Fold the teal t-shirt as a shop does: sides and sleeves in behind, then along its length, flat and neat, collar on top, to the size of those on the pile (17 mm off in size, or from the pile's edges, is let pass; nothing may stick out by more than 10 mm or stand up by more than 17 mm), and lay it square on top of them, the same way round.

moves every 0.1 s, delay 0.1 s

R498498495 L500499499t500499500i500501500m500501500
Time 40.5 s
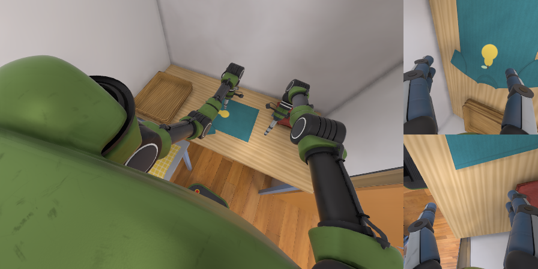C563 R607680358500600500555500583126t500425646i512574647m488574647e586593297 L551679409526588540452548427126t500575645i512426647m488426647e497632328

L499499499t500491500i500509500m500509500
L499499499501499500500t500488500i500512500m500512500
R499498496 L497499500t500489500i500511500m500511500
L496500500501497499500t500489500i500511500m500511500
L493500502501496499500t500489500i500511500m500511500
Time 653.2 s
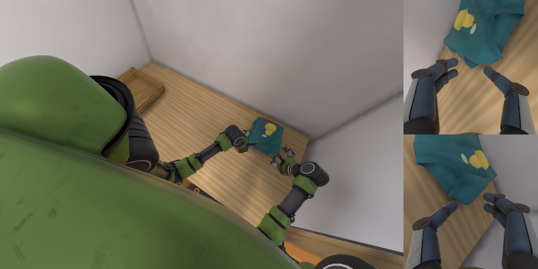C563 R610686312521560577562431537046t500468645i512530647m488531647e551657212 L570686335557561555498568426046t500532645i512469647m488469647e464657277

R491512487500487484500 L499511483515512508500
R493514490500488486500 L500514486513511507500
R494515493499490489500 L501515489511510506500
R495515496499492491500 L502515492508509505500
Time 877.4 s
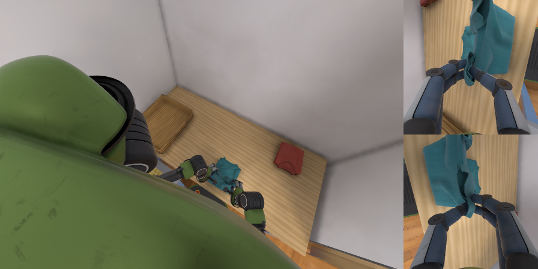C563 R548714276506577563545442568000t500496642i512508645m488509644e557645168 L521714295556578529455558432000t500502641i512489646m488486644e419645258

R494497490 L493498489
R496498493 L495498493501500499500
R497499496501499500500 L497499496501500499500
hold
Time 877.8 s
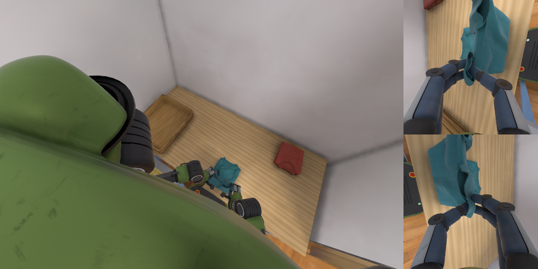C563 R545713272507575566544439566000t500496642i512508645m488509644e563642164 L518713290558576531456561434000t500502641i512489646m488486644e412642262

hold
L500500500
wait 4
R501500501 L500500501
hold
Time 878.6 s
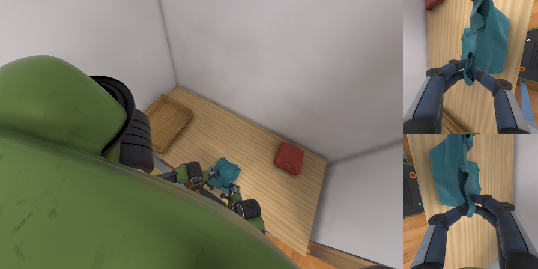C563 R545713271507575566543438566000t500496642i512508645m488509644e564641163 L518713290558575531456561434000t500502641i512489646m488486644e411641263

hold
R500500500
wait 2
R501500501 L501501501
R501501502499501500500 L502501502
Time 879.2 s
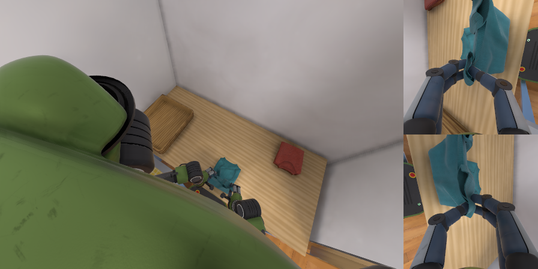C563 R545713271507575566543438566000t500496642i512508645m488509644e563641163 L518713290558575531456561434000t500502641i512489646m488486644e412641263

R503503505498501501500 L504503505498501501500
R505505508497501502500 L506505508497501502500
R508507512496501503500 L508507512496501503500
R510508515495501503500 L510508515495500504500
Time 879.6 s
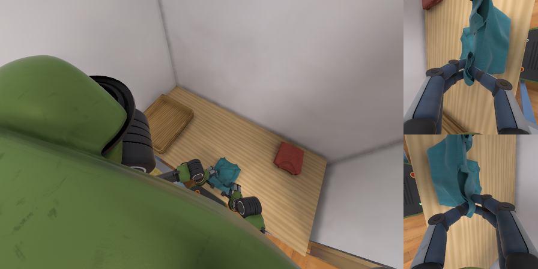C563 R546714273506576564545440567000t500496642i512508645m488509644e561643165 L519714292557576529455559433000t500502641i512490646m488486644e415643261

R511509516494501504500 L510509516495500504500
R511510516494501504500 L511510517494500504500
R510512515494501504500 L510512516494501504500
R509513515494501504500 L510513515494501504500
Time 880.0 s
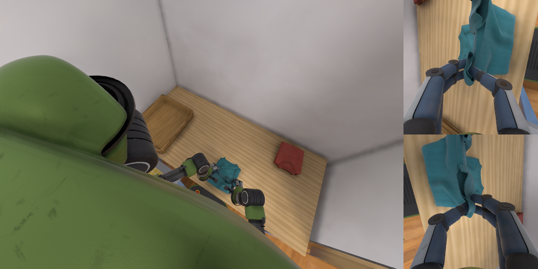C563 R550717279503581559548447570000t500496642i512508645m488509644e553647172 L523717297554581524452553430000t500502641i512490646m488486644e424647257

R509513514494500503500 L510513514495501504500
R509513514494500503500 L510513514495500504500
R509514513494500503500 L509514514495500504500
R509514513494501504500 L508515514495500504500
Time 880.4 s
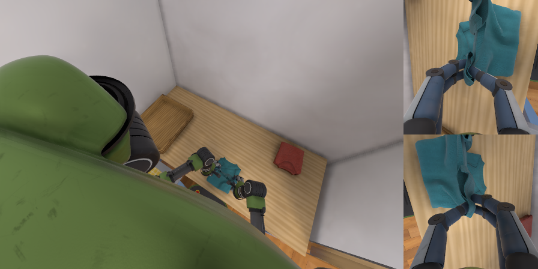C563 R553722283500585553550454573000t500496642i512508645m488509644e550651182 L526722302550585518449546427000t500502641i512490646m488486644e434651258

R509515512494501504500 L508515513494500504500
R508515512495500504500 L508515512494500504500
R507514510495500503500 L507514510495500504500
R506512508496500503500 L506512509496500503500
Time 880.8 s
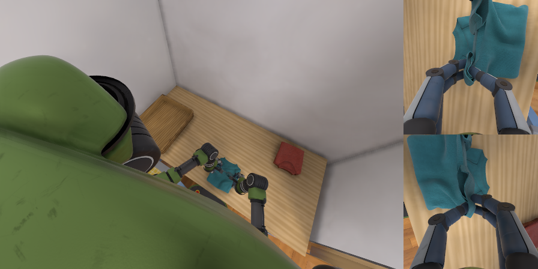C563 R556728287496588547553462576000t500496642i512508645m488509644e549654191 L529728306546588512447538424000t500502641i512490646m488486644e443654262

R504508505497500502500 L503508506
R502504503 L502505503499500502500
R500502501
hold
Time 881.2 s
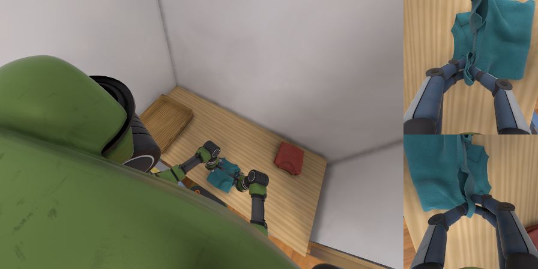C563 R557731289494589544554466577000t500496642i512508645m488509644e550655196 L530731308544589509446534423000t500502641i512490646m488486644e448655265

L499499499500500500500
hold
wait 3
R500499499 L499500499
hold
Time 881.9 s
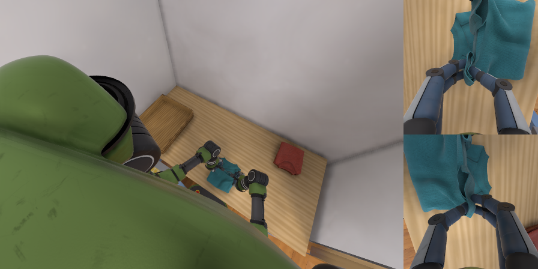C563 R557731289494589544554466577000t500496642i512508645m488509644e550655197 L530731308543590509446534423000t500502641i512490646m488486644e449656265

hold
L499499499
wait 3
L500501500499500500500
R500501500499500501500 L501502501
R502505503498500502500 L502505503498500501500
R504508506496500503500 L504507506496500502500
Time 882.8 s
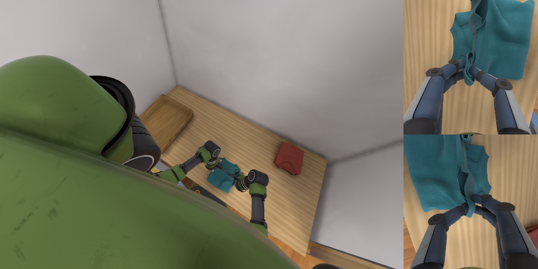C563 R557731290493590544554466577000t500496642i512508645m488509644e550655198 L530731308543590508446533423000t500502641i512490646m488486644e450656266

R506511508495500503500 L505510508495500503500
R507512510494499504500 L507512510494500504500
R507513511493499505500 L507514510494500505500
R506514511493499505500 L506514510493500505500
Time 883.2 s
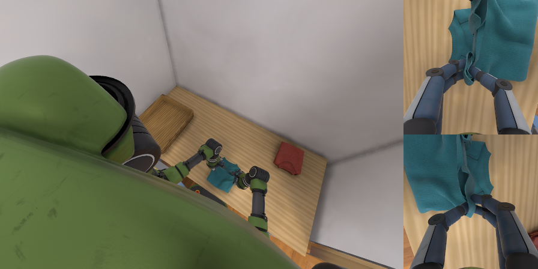C563 R559734292490591539555472579000t500496642i512508645m488509644e551656204 L532734311541591504445528421000t500502641i512490646m488486644e454657269

R506514510493500505500 L506514510493499505500
R506514509492500505500 L506514509492499505500
R506514508492500505500 L506514509492500505500
R506515508492500505500 L505515508492500505500
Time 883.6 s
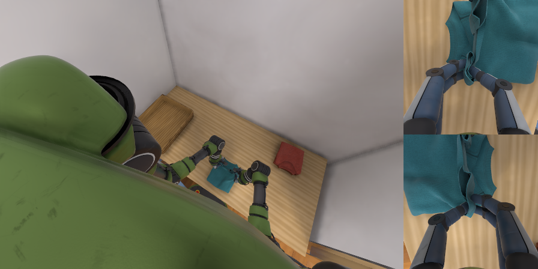C563 R561740295484594531556483581000t500496642i512508645m488509644e554657214 L534740314535594496444517419000t500502641i512490646m488486644e463657276

R506516508492500505500 L505515508492500506500
R505516508492500505500 L505516507493500506500
R504515507493500505500 L505515507493500505500
R504513505494500504500 L504513506494500504500
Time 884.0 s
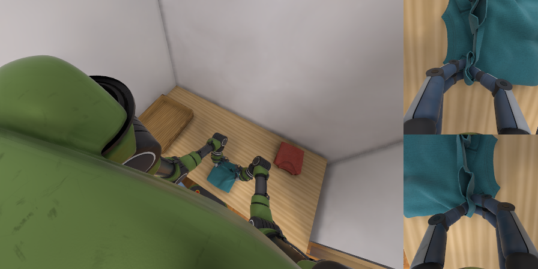C563 R563745298478595522557494582000t500496642i512508645m488509644e558656226 L536745317529595487443506418000t500502641i512490646m488487644e472656285

R503509503496500503500 L502509504496500503500
L500505502498500502500
R500501500
hold
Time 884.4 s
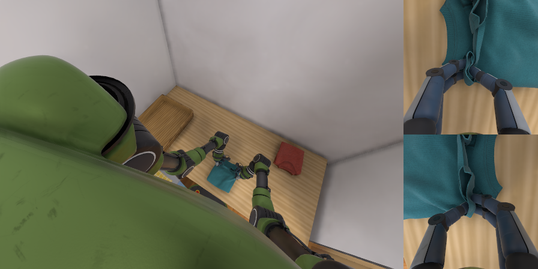C563 R564749299473595516557502582000t500496642i512508645m488509644e561655234 L537749318525595481443498418000t500502641i512490646m488487644e478654291

hold
hold
hold
hold
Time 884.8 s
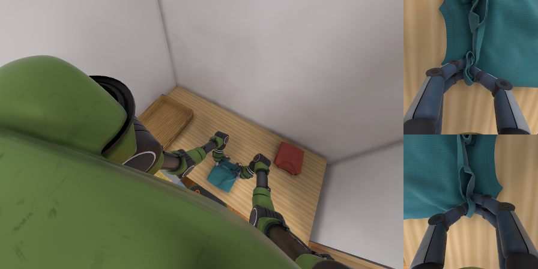C563 R564749300473595516557502582000t500496642i512508645m488509644e562655234 L537749318525595481443498418000t500502641i512490646m488487644e479654291

R502500502502500498500t500511494i500489495m500492496 L502499502503500498500t500489494i500514494m500508497
R503499504505500496500t500496500i500502499m500504500 L503499504506500496500t500505500i500501498m500498500
R503499504506500495500t500478503i500517501m500517502 L503498504507500495500t500523504i500485501m500487502
R502498503507500495500t500474504i500522502m500522503 L502498503507500495500t500528504i500479501m500483502
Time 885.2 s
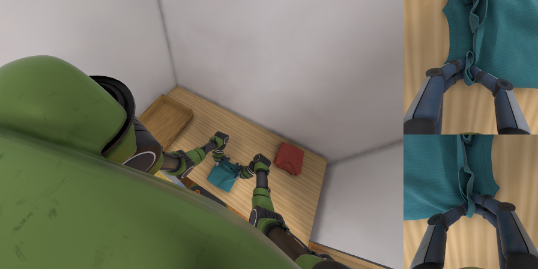C563 R564749301476595519557498582000t500495642i512510645m488510644e561655233 L537749319527595485443503418001t500505642i512489646m488485645e477655290

R502498503506500495500t500476503i500520502m500519502 L502498502506500496500t500526503i500480501m500485502
R502498502506500496500t500488501i500511501m500510501 L502498503506500496500t500513501i500489500
R502498502506500496500i500504500 L501498502506500496500t500505500i500496500m500497500
R502498502507500496500m500501500 L501498502506500496500
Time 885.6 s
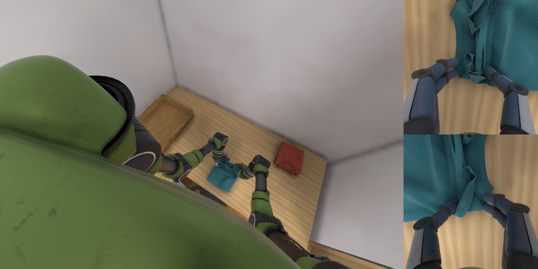C563 R566749302481595526556488582045t500469645i512530647m488531647e560656230 L539749321532594492444512418046t500532646i512469647m488469647e475656287

R501498502506500496500 L501498502506500496500
R501497502506500496500 L501497502506500496500
R501497502505500496500 L502497502506500496500
R501498502504500497500 L502498502504500497500
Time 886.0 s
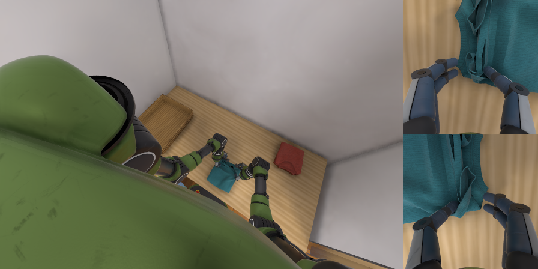C563 R566748303486593533555480581046t500468645i512531647m488531647e558656226 L539748322536593498445520419047t500533645i512469647m488469647e471656284

R502498503503500498500 L502499502503500498500
R502499503 L502498503
R502499503 L502499503
hold
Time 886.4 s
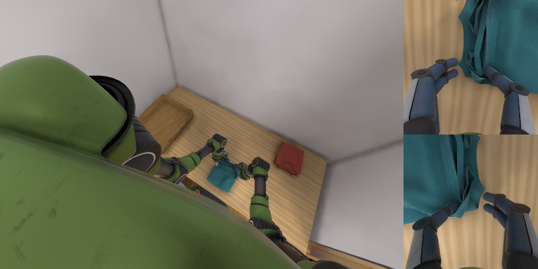C563 R567748305488593536555476580046t500468645i512531647m488531647e557657224 L540748323538592501445524420047t500533645i512469647m488469647e470656283

hold
L500499500
Lt500499500
hold
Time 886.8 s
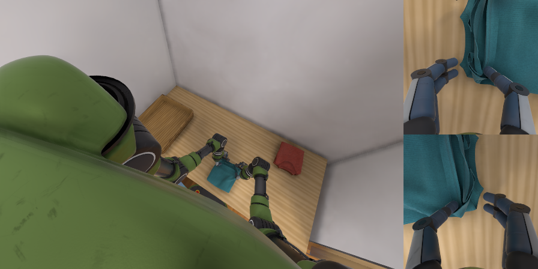C563 R567748305488592536555476580046t500468645i512531647m488531647e558656225 L540747324539592502445524420047t500533645i512469647m488469647e471656283

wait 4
R500498499 L499499499
R500497499 L499498499
R500495500501500499500 L499495500501500499500
R501492500502499499500 L499492500502499499500
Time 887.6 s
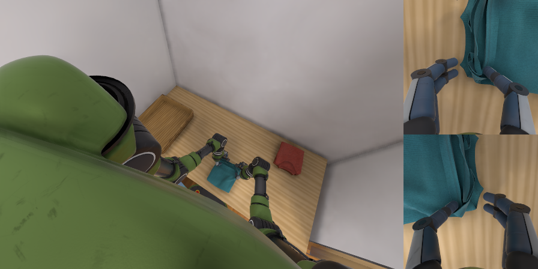C563 R567747305488592536555476580046t500468645i512531647m488531647e557657224 L540747324539592502445524420046t500532645i512469647m488469647e470656283

R502489500504499498500 L499489501503499498500
R502486500504498498500 L498486501504500498500
R502485500504494496500 L498485501505505498500
R503484500504488494500 L498485502507511499500
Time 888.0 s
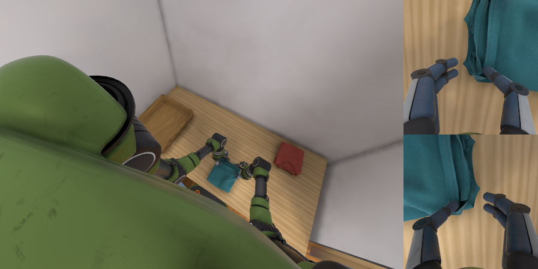C563 R568744305489591539553472580046t500468645i512531647m488531647e556657221 L540744324540591505446528421046t500532645i512469647m488469647e468657281

R504486499504484492500 L498486503508515499500
R504488500504483492500 L498488503509517499500
R504489500504483492500 L498489503509517499500
R503490499504483492500 L498490503509517500500
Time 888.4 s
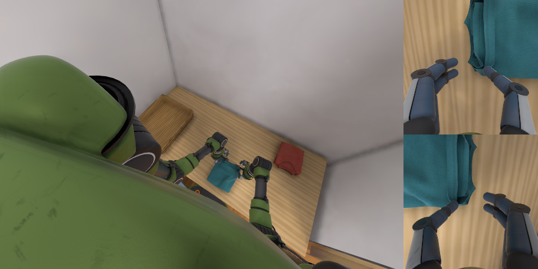C563 R570739306490590542537465586046t500468645i512531647m488531647e556657219 L540739326543590506435535432046t500532645i512469647m488469647e466657279

R503490498504483492500 L497491503509517500500
R503491498504484492500 L497491502509517500500
R503491499504484492500 L497491502509517499500
R503492499504483492500 L498491502509517499500
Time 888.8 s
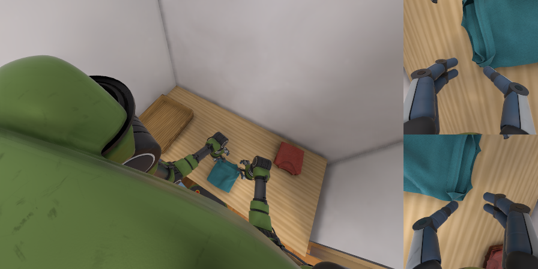C563 R571736305489589544516458589046t500468645i512531647m488531647e555657217 L539736327544589507423542451046t500532645i512469647m488469647e464657277

R503492499504483492500 L498491502509517500500
R503492499503483492500 L498492502509517501500
R503493499503483492500 L498493502508517501500
R502493499502483492500 L499494502508517501500
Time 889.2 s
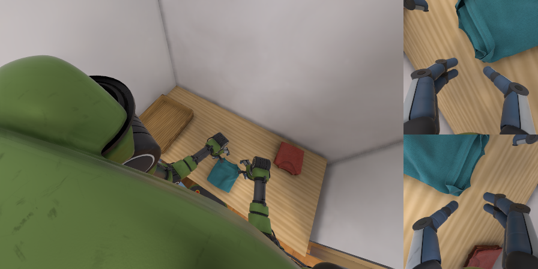C563 R572733305488588545490453588046t500468645i512531647m488531647e554657214 L538733328546588507415546476046t500532645i512469647m488469647e462657275

R502494499502482492500 L499494502508517501500
R502493500502482492500 L499493501508517501500
R502494500502482493500 L499493501508517501500
R502494499502483493500 L499494501507517501500
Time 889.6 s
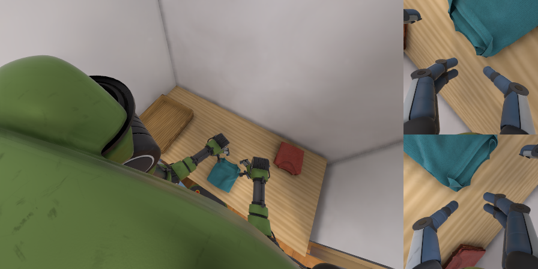C563 R573731305487588545470453583046t500468645i512531647m488531647e554657213 L538731329546588505412547496046t500532645i512469647m488469647e461657275

R501494499502483493500 L498494501507518501500
R501494499502483492500 L498494501507518500500
R501494500503483492500 L499494501508518500500
R502494500503483492500 L499494502508517501500
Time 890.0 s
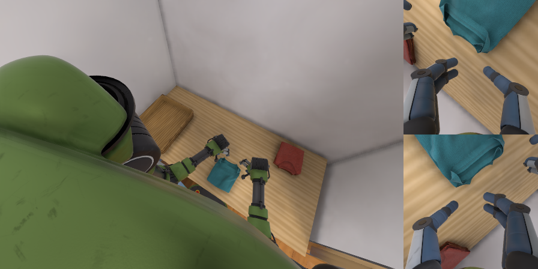C563 R574729305485589544449455574046t500468645i512531647m488531647e553657211 L538729329546589503413545519046t500532645i512469647m488469647e459657273

R502494500502483493500 L500494501508517501500
R501494500501482493500 L500494501507517502500
R500495500500482493500 L500495500507517502500
R500495500500482492500 L500495500507517503500
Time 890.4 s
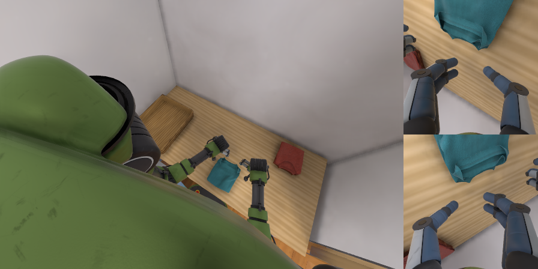C563 R574727306484589543431459560046t500468645i512531647m488531647e553657209 L538727330546589501419542541046t500532645i512469647m488469647e457657272

R499495501500483492500 L501495500507518503500
R499495501500483492500 L501495500507518503500
R499495501500483493500 L501496500507517503500
R499496501500483493500 L501496499507517503500
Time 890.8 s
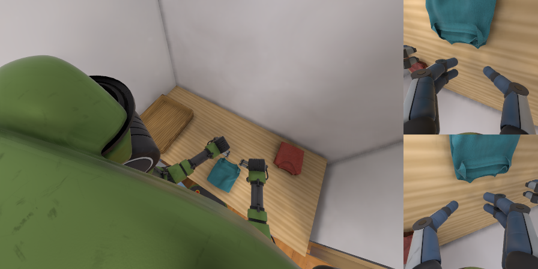C563 R574725306483591539417466544046t500468645i512531647m488531647e553657208 L538725330542591499428534560046t500532645i512469647m488469647e457657272

R500496501500482492500 L501496499507517503500
R499496501500482492500 L501495499507518503500
R499495500500482492500 L501495500507518503500
R499495500500483493500 L501495500507518503500
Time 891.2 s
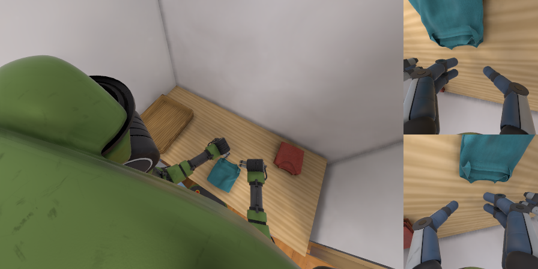C563 R574724307484592535407474524046t500468645i512531647m488531647e553657207 L539724330539592498442526577046t500532645i512469647m488469647e455657271

R499495500500483493500 L501496500507517503500
R499496501500483493500 L501496499507517503500
R499496501500482492500 L502496499507517503500
R499496501500482492500 L502496499507518503500
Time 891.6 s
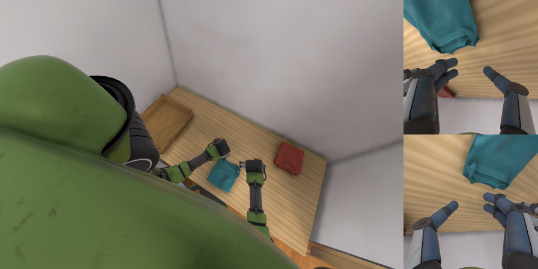C563 R574723307485594531402482504046t500468645i512531647m488531647e553657206 L539723330535594498459517589046t500532645i512469647m488469647e454657271

R499496501500482493500 L502495500506518503500
R499495502499482494500 L501495500505518503500
R499495502499482495500 L501495500505518503500
R499496502499482495500 L502496499504518503500
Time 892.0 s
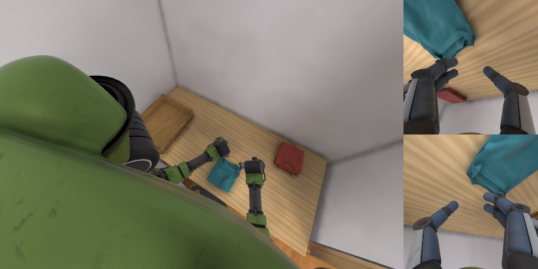C563 R574722308486595527402491482046t500468645i512531647m488531647e553657204 L540721331530595498479509597046t500532645i512469647m488469647e453657270

R499496501499482495500 L502496499504518504500
R499496501498482494500 L502496499504518504500
R499496501498482494500 L502496499505518504500
R498496501498482494500 L502496499505518503500
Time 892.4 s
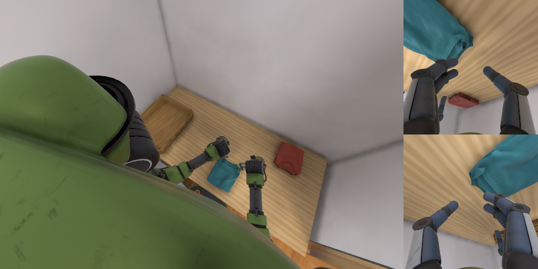C563 R574720308487597522408496461046t500468645i512531647m488531647e553657204 L541720331525597496500504600046t500532645i512469647m488469647e453657270

R498496501499482495500 L502496499504518503500
R498496501499483495500 L502496499504518503500
R498496501499484495500 L502496499504517503500
R499496501498485495500 L501497499504515503500
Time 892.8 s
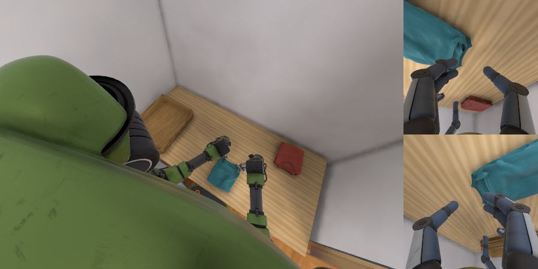C563 R574719309489598517418501442046t500468645i512531647m488531647e553657204 L541719331520598496522499598046t500532645i512469647m488469647e453657270

R499497501499487496500 L501497499503512503500
R499498501499490497500 L500498499502509502500
L500498499502506501500
R499499499500497499500 L500499499501504500500
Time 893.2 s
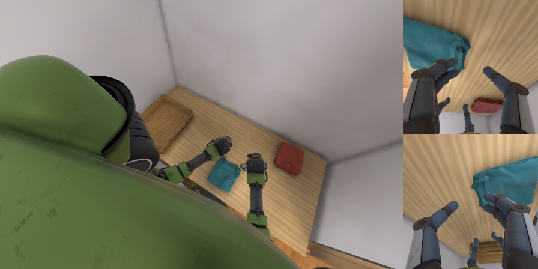C563 R573718310492599514429504430046t500468645i512531647m488531647e553657204 L542718331516599497537497593046t500532645i512469647m488469647e453657270

hold
R499499499500499500500
hold
hold
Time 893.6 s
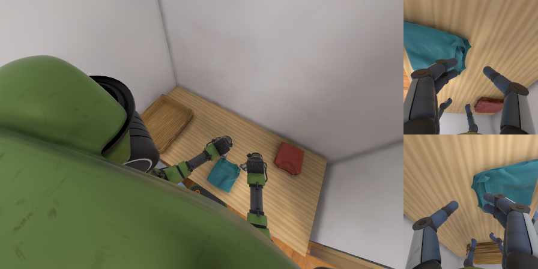C563 R573718310492599514431504428046t500468645i512531647m488531647e553657204 L542718330516599498541496591046t500532645i512469647m488469647e453657270

hold
B499500500
L499499499 B492500500
B478500500
